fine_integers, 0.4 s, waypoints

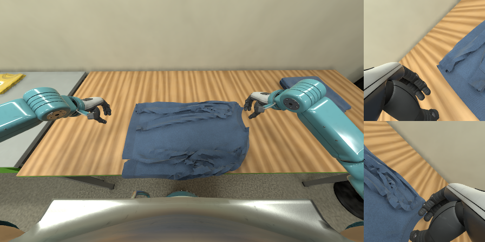R 473 -301 163, 0 0 -100, 100 2 0, 30, tips 15 24 125, 21 69 126, 4 69 126. L 452 338 154, 0 0 -100, -100 -2 0, 30, tips 15 -24 124, 21 -69 125, 4 -69 125. Base. Head 0 55. Camera 130 0 585, 57 0 -82, 0 -100 0
47260,-30075,16267,-22035,-22378,73,3017,1501,2417,12451,2103,6947,12551,413,6921,12566,45216,33825,15355,-22440,21966,50,2978,1510,-2442,12421,2125,-6892,12545,400,-6949,12542,0,0,0,10,9611

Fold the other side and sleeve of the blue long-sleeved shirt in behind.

47184,-30078,16239,-22044,-22388,45,3020,1517,2413,12448,2100,6952,12549,416,6927,12562,45142,33810,15406,-22398,22072,-10,2994,1527,-2436,12418,2126,-6959,12476,403,-6915,12476,-10388,-169,59,-10,9608
